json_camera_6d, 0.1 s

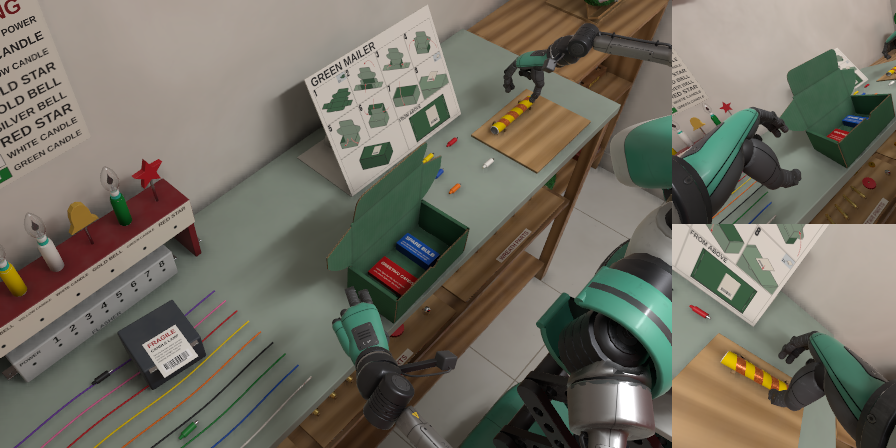R 472 -336 1652, -1 65 76, -72 -53 45, 50, tips 15 14 125, 24 79 125, 6 79 125, -10 40 66, -22 40 59. L 55 168 1130, 2 9 100, 37 93 -9, 62, tips 15 -8 124, 24 -85 126, 6 -85 125, -10 -40 66, -21 -39 60. Base. Camera 1142, 0 -64 -76
{"right": {"position": [0.472, -0.336, 1.652], "rotation": [-0.696, 0.545, -0.468, -0.718, -0.533, 0.447], "gripper": 0.050, "thumb": [0.015, 0.014, 0.125], "index": [0.024, 0.079, 0.125], "middle": [0.006, 0.079, 0.125], "ring": [-0.010, 0.040, 0.066], "little": [-0.022, 0.040, 0.059]}, "left": {"position": [0.055, 0.168, 1.130], "rotation": [0.931, -0.366, 0.015, 0.366, 0.926, -0.093], "gripper": 0.062, "thumb": [0.015, -0.008, 0.124], "index": [0.024, -0.085, 0.126], "middle": [0.006, -0.085, 0.125], "ring": [-0.010, -0.040, 0.066], "little": [-0.021, -0.039, 0.060]}, "base": [0.000, 0.000, 0.000]}

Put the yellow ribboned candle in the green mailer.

{"right": {"position": [0.472, -0.335, 1.652], "rotation": [-0.694, 0.549, -0.465, -0.720, -0.533, 0.444], "gripper": 0.050, "thumb": [0.015, 0.014, 0.125], "index": [0.024, 0.079, 0.125], "middle": [0.006, 0.080, 0.125], "ring": [-0.010, 0.040, 0.066], "little": [-0.022, 0.040, 0.059]}, "left": {"position": [0.055, 0.168, 1.129], "rotation": [0.931, -0.366, 0.015, 0.365, 0.926, -0.092], "gripper": 0.062, "thumb": [0.015, -0.008, 0.124], "index": [0.024, -0.085, 0.126], "middle": [0.006, -0.086, 0.125], "ring": [-0.010, -0.040, 0.066], "little": [-0.021, -0.039, 0.060]}, "base": [0.000, 0.000, 0.000]}
